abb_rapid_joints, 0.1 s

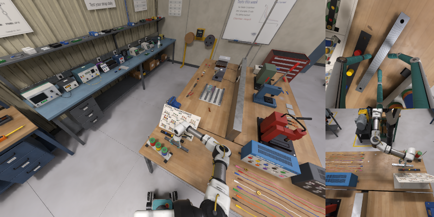R joints 69 37 -84 77 -105 80 75, 571 -156 23, 0 0 -100, -83 56 0, 59, tips 0 -36 200, 31 18 200, -31 18 200. Torso joints 492. Base. Camera 58 -9 1137, 68 -1 -73, -2 -100 0
MoveAbsJ [69.4,36.7,-84.5,77.0,-104.8,79.7,75.0], vmax, fine, tool0;
g_MoveTo 58.9;
Set_thumb [0.0,-36.3,199.8];
Set_index [30.8,17.9,199.8];
Set_middle [-30.8,17.9,199.9];
Set_torso [491.6];
Set_base [0.0,0.0,0.0];

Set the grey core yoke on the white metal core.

MoveAbsJ [69.1,36.5,-84.5,76.5,-105.1,79.2,75.1], vmax, fine, tool0;
g_MoveTo 59.2;
Set_index [31.2,18.0,199.8];
Set_middle [-31.2,18.0,200.0];
Set_base [0.0,0.1,0.0];
